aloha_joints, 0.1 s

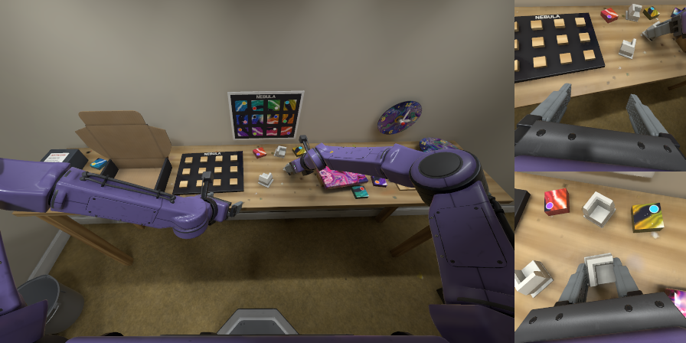R joints 97 23 43 68 100 21 10, 694 -155 32, 51 27 -82, 46 -89 0, 43. L joints 116 40 41 133 14 58 87, 472 106 116, 64 -22 -73, -33 -94 0, 94. Torso joints 768. Base. Head 0 50. Camera 128 0 680, 64 0 -77, 0 -100 0
[2.031, 0.704, 0.719, 2.319, 0.239, 1.011, 1.514, 1.00, 1.690, 0.403, 0.755, 1.195, 1.749, 0.372, 0.173, 0.46, 0.768, 0.000, 0.000, 0.000, -0.002, 0.873]

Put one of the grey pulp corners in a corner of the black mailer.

[2.031, 0.704, 0.719, 2.320, 0.239, 1.012, 1.514, 1.00, 1.774, 0.433, 0.760, 1.261, 1.747, 0.429, 0.162, 0.42, 0.768, 0.000, 0.000, 0.000, -0.002, 0.873]
